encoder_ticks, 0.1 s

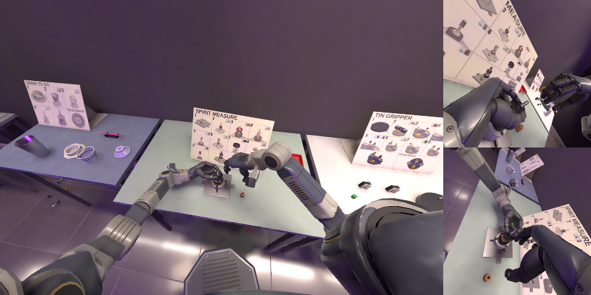R joints 67 36 -86 116 46 -76 -11, 413 -121 172, 0 0 -100, 69 73 0, 64, tips 15 7 124, 24 86 125, 7 86 125, -10 40 66, -22 40 59. L joints 15 34 -53 32 132 -75 -33, 468 -43 109, -54 -84 0, -84 54 0, 11, tips 17 -28 124, 16 -64 125, 6 -43 73, -10 -40 65, -21 -39 58. Torso joints 722. Base. Head -9 50. Camera 110 -13 730, 64 -10 -76, -15 -99 0
2812,2457,1073,3363,2574,1180,1923,64,15,7,124,24,86,125,7,86,125,-10,40,66,-22,40,59,2224,2438,1442,2409,3551,1199,1669,11,17,-28,124,16,-64,125,6,-43,73,-10,-40,65,-21,-39,58,722,0,0,2048,1950,2614

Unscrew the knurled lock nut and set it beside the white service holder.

2679,2378,1102,3391,2272,1108,2265,64,15,6,124,24,87,125,7,86,125,-10,40,66,-21,40,59,2332,2345,1406,2552,3524,1315,1686,0,21,-71,102,25,-21,100,6,-43,70,-10,-40,62,-20,-40,55,723,0,0,2048,1948,2614
